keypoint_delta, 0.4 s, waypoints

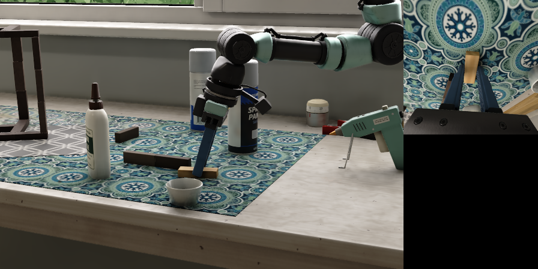R -8 371 1236, -28 96 5, -17 0 -99, 23. Camera 389, 0 24 97, 100 1 0

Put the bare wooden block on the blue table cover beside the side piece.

R501500499501500518496501485
